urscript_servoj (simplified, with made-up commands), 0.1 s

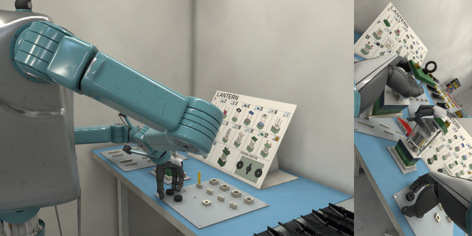R joints 66 32 -102 111 18 -63 79, 418 -63 16, 0 0 -100, 93 37 0, 55, tips 15 11 124, 24 81 125, 7 81 125. L joints 15 18 -15 84 111 -41 -2, 504 84 138, -1 -100 0, -100 1 0, 47, tips 15 -16 124, 23 -78 125, 7 -78 125. Torso joints 342. Base. Camera -88 -911 455, 52 83 -21, 85 -53 1
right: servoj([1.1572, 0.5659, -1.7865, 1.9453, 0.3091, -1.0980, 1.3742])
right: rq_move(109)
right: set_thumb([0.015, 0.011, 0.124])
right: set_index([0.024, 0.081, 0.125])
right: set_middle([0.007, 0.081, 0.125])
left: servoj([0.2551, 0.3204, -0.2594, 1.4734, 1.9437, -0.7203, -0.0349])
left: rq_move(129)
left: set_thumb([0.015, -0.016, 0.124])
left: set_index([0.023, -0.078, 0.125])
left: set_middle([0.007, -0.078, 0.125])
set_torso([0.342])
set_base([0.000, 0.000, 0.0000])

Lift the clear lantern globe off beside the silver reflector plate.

right: servoj([1.1870, 0.5805, -1.7676, 1.9901, 0.3493, -1.1291, 1.3582])
right: rq_move(115)
right: set_thumb([0.015, 0.014, 0.124])
left: servoj([0.2633, 0.3733, -0.2861, 1.5808, 1.8960, -0.6654, 0.0995])
left: rq_move(169)
left: set_thumb([0.017, -0.031, 0.122])
left: set_index([0.023, -0.071, 0.125])
left: set_middle([0.007, -0.072, 0.124])
